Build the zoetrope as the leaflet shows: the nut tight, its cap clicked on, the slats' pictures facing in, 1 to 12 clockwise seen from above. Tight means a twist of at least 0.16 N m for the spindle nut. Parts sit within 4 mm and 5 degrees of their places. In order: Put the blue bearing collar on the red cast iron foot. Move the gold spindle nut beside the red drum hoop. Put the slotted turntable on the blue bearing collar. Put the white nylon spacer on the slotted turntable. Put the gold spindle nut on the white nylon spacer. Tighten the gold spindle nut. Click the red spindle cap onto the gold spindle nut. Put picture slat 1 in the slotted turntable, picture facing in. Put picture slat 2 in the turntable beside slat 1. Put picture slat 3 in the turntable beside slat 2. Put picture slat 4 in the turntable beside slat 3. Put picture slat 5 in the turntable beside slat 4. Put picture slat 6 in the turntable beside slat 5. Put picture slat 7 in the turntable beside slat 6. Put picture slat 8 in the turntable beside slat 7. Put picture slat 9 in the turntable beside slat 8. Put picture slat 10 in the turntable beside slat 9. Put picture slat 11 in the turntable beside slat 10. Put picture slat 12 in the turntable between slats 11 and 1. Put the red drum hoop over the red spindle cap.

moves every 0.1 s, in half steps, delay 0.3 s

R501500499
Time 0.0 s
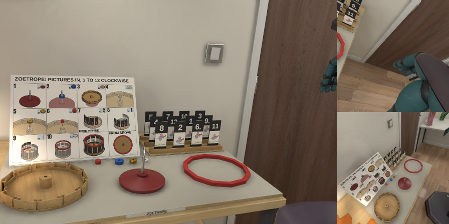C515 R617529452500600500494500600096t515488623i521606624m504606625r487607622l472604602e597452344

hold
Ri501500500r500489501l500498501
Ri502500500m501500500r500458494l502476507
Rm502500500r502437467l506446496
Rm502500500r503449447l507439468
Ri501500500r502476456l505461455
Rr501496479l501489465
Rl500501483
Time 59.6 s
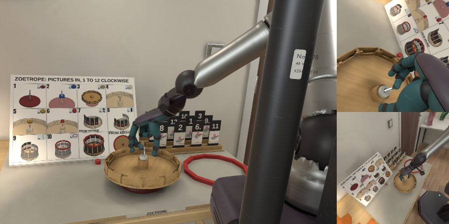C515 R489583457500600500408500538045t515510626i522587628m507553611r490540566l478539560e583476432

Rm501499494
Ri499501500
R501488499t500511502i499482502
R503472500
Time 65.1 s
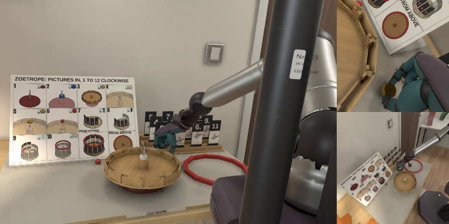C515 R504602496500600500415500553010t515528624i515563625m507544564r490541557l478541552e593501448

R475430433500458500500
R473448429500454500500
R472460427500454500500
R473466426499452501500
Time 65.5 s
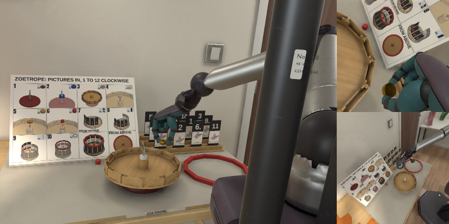C515 R502586489500600501409500541011t515528624i516563625m507545563r490543556l478542551e600499445

R472468424499452501500
R473466426499452501500e501536516
R473466426499454499500e494532517
R472468427499454499500
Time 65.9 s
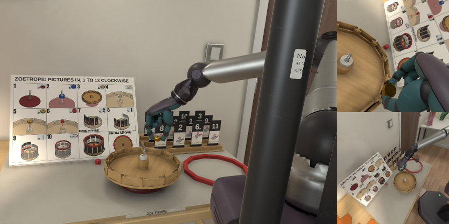C515 R497579478500600501401500516011t515528624i516563625m507545563r490543556l478542551e604503445

R472472427500454500500
R472482430500456500500
R480502444499466501500
R488520462500476500500
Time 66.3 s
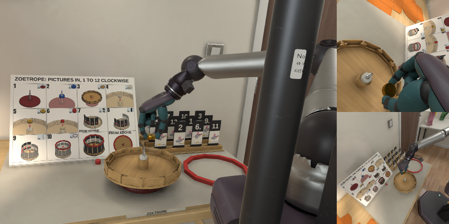C515 R492573464500600501401500485011t515528624i516563625m507545563r490543556l478542551e603509449

R496522482
hold
hold
Rt502514496i501488497
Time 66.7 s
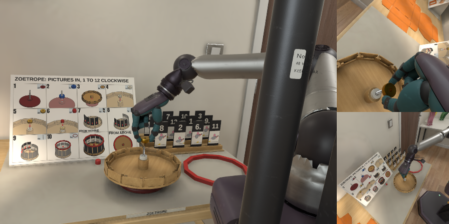C515 R489575457500600501405500470011t515528624i516563625m507545563r490543556l478542551e600511451

hold
hold
hold
hold
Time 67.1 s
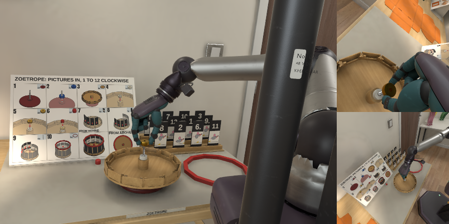C515 R489576457500600501405500469010t516529624i515564625m507545563r490543556l478542551e600512451

R501498499497500500500
R500498500
R500502500
R500504500
R501508499
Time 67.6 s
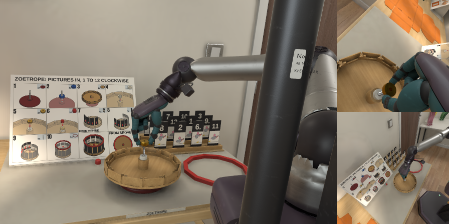C515 R489576457500600500405500469010t516529624i515564625m507545563r490543556l478542551e600513451

R501508499
R503508497
R503508497
R503508497
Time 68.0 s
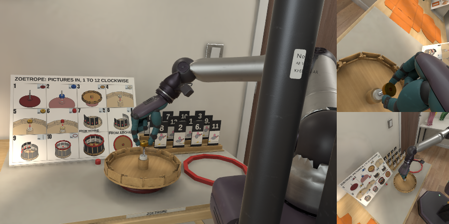C515 R489577457500600499405500469010t516529624i515564625m507545563r490543556l478542551e599513452

R501510499
R501508499
R501508499
R500506497
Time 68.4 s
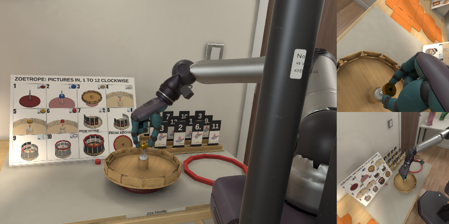C515 R489578457500600499405500469010t516529624i515564625m507545563r490543556l478542551e599514452

R500506497
R500508497
R501508499
R501508499
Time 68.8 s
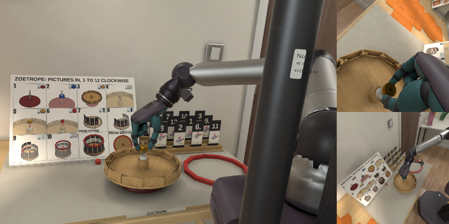C515 R489580457500600499405500469010t516529624i515564625m507545563r490543556l478542551e599515452

R501508499
R500508497
R500508497
hold
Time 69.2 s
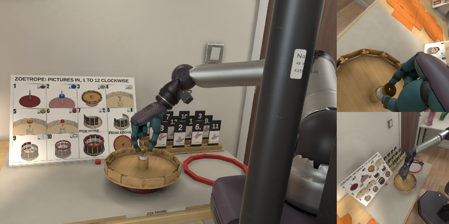C515 R489581457500600499405500469010t516529624i515564625m507545563r490543556l478542551e599515452

hold
R500500497
hold
hold
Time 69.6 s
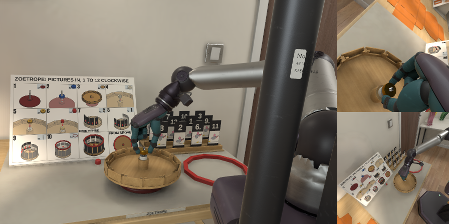C515 R489583457500600499405500469011t516529624i515564625m507545563r490543556l478542551e599516452

Rt500508498i501493498m500500501r500500501l500500501
Rt500496500i500504500m500500502r500499502
Rt498495500i501505500m500500503l500499502
Rt493497500i506503500m500500503r500499502l501499502
Rt488502500i512499500r500500502l501499502
Rt486506500i514494500m500500502r500500502
Rt490508500i510493500r500500502l500500501
Rt499510500i502491499m500500502l500500501
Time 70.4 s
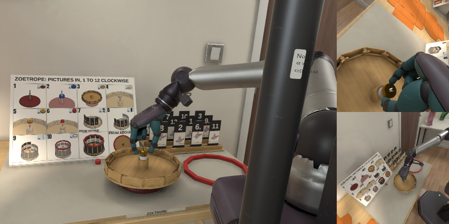C515 R488583457500600499405500469017t512524624i519567625m507545566r490541558l478541553e599516452

Rt508513499i495487497
Rt511515497i492485495r500500501
Rt513510499i494489497
Rt513509498i494489496l501500501
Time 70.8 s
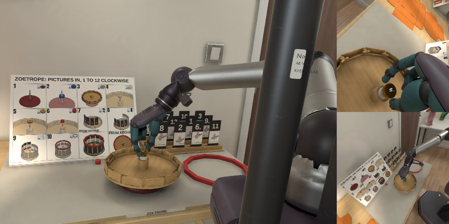C515 R488583457500600499405500469005t501532624i531560625m507545567r490541560l478541554e599516452

Ri494489496m500500501
Rt512511497i493489495
Rt513512496i493488494
Rt513514495i494488494
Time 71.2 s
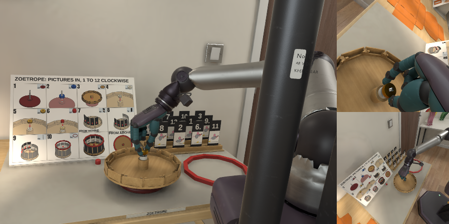C515 R488583457500600499405500469004t505533625i527559626m507545568r490541561l478541555e599516452

Rt512515495i495487495
Rt511516495
R503498497
Rt503500499i498502500r500500501
